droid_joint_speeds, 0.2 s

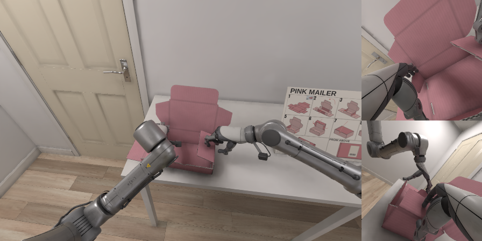R joints 41 49 -50 109 91 -39 -33, 590 -65 88, 8 39 -92, 18 90 39, 21, tips 15 25 122, 17 77 123, 7 47 80, -11 44 71. L joints 21 17 -33 118 -3 -96 45, 588 144 71, 6 1 -100, -99 -9 -6, 104, tips 6 32 120, 25 -133 120, 6 -134 121, -11 -134 117. Torso joints 789. Base. Camera 136 10 644, 73 10 -67, 13 -99 0

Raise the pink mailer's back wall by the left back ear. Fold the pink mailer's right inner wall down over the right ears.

[0.00, 0.00, 0.00, 0.01, 0.00, 0.00, 0.00, 0.80, 0.000, 0.000, 0.000, 0.000, 0.000, 0.000, 0.000, 0.000, 0.000, 0.000, 0.000, 0.000, -0.02, 0.02, -0.01, 0.04, -0.02, 0.00, -0.02, 0.00, -0.005, -0.047, 0.014, 0.000, 0.013, 0.003, -0.005, -0.001, -0.005, 0.000, 0.017, 0.013, 0.000, 0.000, 0.000, 0.00]
